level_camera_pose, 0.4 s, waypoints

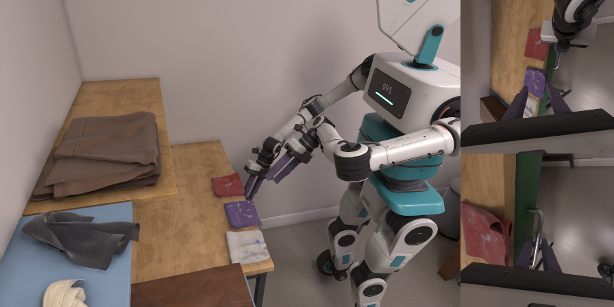R 98 885 985, -36 89 -27, 88 43 22, 23. L 179 684 873, -62 77 -16, 64 61 47, 50. Base. Camera 1575, 1 55 83, 100 -3 0
R525721496464589473588543522023 L545671468438577484564561547050 B500500500

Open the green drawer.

R524722496464589473588542522000
